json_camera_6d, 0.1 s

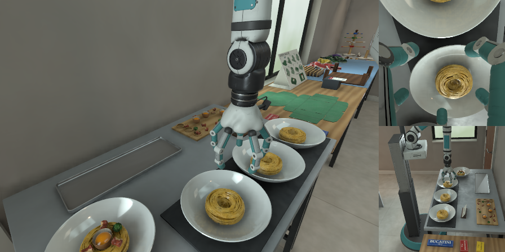R 131 76 535, 3 88 47, -28 46 -85, 106, tips 0 -61 146, 58 -19 146, 36 50 146, -36 50 146, -58 -19 147. Base. Camera 456, -3 -89 -46
{"arm": {"position": [0.131, 0.076, 0.535], "rotation": [0.960, 0.108, -0.258, -0.279, 0.456, -0.845], "gripper": 0.106, "thumb": [0.000, -0.061, 0.146], "index": [0.058, -0.019, 0.146], "middle": [0.036, 0.050, 0.146], "ring": [-0.036, 0.050, 0.146], "little": [-0.058, -0.019, 0.147]}, "base": [0.000, 0.000, 0.000]}

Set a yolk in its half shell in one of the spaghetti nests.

{"arm": {"position": [0.130, 0.077, 0.535], "rotation": [0.960, 0.107, -0.258, -0.278, 0.456, -0.846], "gripper": 0.106, "thumb": [0.000, -0.061, 0.146], "index": [0.058, -0.019, 0.146], "middle": [0.036, 0.050, 0.146], "ring": [-0.036, 0.050, 0.146], "little": [-0.058, -0.019, 0.147]}, "base": [0.005, -0.055, 0.000]}
